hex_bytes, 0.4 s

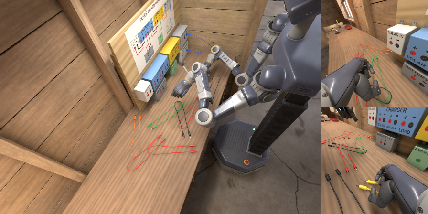R 189 999 936, 5 86 -51, -100 0 -9, 10, tips 17 29 106, 17 65 108, 7 44 74, -10 40 66, -21 40 59. L -37 867 724, -32 90 29, 68 0 73, 11, tips 17 -29 106, 18 -66 108, 6 -44 74, -10 -40 66, -21 -39 60. Base. Camera 1047, -13 81 58, 99 16 0

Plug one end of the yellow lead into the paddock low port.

7E07FF820809802802E35800800800800800800800800800800800800800800800800800800800800800E22800800800800800800800800800800800800800800800800800800
